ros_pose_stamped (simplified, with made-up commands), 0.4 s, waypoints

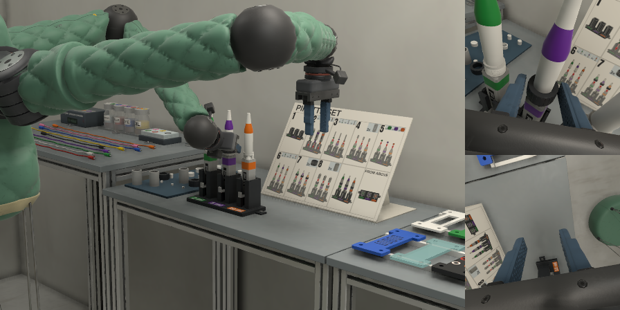R 726 -467 273, 0 0 -100, -100 -7 0, 46. L 753 -105 166, 82 43 -38, 46 -89 0, 45. Camera -620 -1730 591, 64 74 -20, 76 -65 0
right_pose: {position: {x: 0.7263, y: -0.4671, z: 0.2731}, orientation: {x: -0.733, y: 0.681, z: 0.001, w: 0.002}}
right_gripper: {position: 0.0459}
left_pose: {position: {x: 0.7534, y: -0.1053, z: 0.1663}, orientation: {x: -0.805, y: -0.197, z: -0.543, w: 0.134}}
left_gripper: {position: 0.0448}

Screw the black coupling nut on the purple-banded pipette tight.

right_pose: {position: {x: 0.7254, y: -0.4660, z: 0.2743}, orientation: {x: -0.732, y: 0.681, z: 0.001, w: 0.002}}
left_pose: {position: {x: 0.7519, y: -0.1070, z: 0.1676}, orientation: {x: -0.776, y: -0.289, z: -0.526, w: 0.194}}
left_gripper: {position: 0.0318}
